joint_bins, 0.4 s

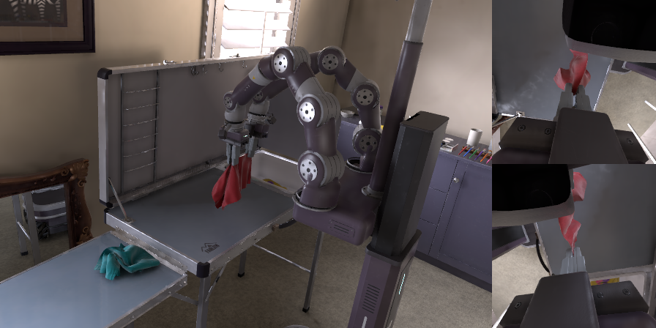R joints -20 15 27 90 10 46 -76, 435 -20 1007, 0 14 -99, 100 -1 0, 2. L joints -12 15 21 98 7 45 -83, 435 86 1008, 0 -9 -100, -100 0 0, 10. Torso joints 713. Base. Camera -379 1268 1580, 50 -78 -37, -81 -57 11

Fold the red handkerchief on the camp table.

120 135 125 120 127 130 137 0 138 128 128 128 128 129 118 13 128 128 128 128
